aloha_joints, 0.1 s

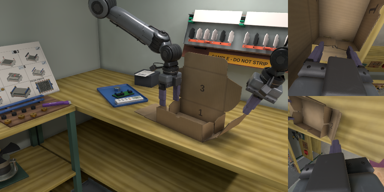R joints 10 44 -46 87 -58 -17 58, 295 -205 154, -10 43 -90, 62 -67 -40, 0. L joints -5 26 -47 88 -29 -61 0, 228 145 80, 0 0 -100, -97 -23 0, 77. Torso joints 745. Base. Camera -419 -751 512, 47 81 -35, 87 -50 0
[-0.091, 0.461, -0.823, 1.530, -0.507, -1.069, 0.003, 0.82, 0.171, 0.764, -0.811, 1.521, -1.019, -0.305, 1.016, 0.00, 0.745, 0.000, 0.000, 0.000]

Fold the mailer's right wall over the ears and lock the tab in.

[-0.089, 0.464, -0.848, 1.517, -0.477, -1.054, -0.004, 0.82, 0.193, 0.725, -0.783, 1.378, -1.041, -0.230, 1.063, 0.00, 0.744, 0.000, 0.000, 0.000]
